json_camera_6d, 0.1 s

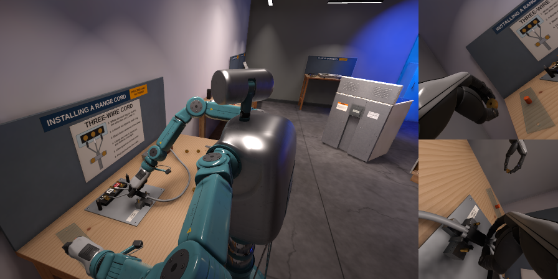R -352 255 950, -38 73 57, -49 37 -79, 9, tips 15 30 108, 20 62 108, 6 45 62. L -393 347 600, -59 54 60, 73 68 11, 16, tips 14 -30 124, 24 -61 125, 6 -61 125. Base. Camera 723, 4 -89 -45
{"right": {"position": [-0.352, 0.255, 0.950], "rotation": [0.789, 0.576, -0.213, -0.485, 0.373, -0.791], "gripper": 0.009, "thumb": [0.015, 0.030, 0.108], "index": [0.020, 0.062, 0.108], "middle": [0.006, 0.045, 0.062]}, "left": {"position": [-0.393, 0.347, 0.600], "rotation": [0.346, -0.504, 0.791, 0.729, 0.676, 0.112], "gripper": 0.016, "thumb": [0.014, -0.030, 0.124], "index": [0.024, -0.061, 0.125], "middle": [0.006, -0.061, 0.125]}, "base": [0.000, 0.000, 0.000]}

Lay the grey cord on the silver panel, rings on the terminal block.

{"right": {"position": [-0.352, 0.255, 0.950], "rotation": [0.787, 0.578, -0.216, -0.489, 0.370, -0.790], "gripper": 0.000, "thumb": [0.019, 0.040, 0.102], "index": [0.020, 0.051, 0.103], "middle": [0.006, 0.045, 0.063]}, "left": {"position": [-0.393, 0.347, 0.600], "rotation": [0.346, -0.504, 0.792, 0.728, 0.676, 0.112], "gripper": 0.001, "thumb": [0.017, -0.046, 0.120], "index": [0.021, -0.048, 0.121], "middle": [0.006, -0.057, 0.124]}, "base": [0.000, 0.000, 0.000]}
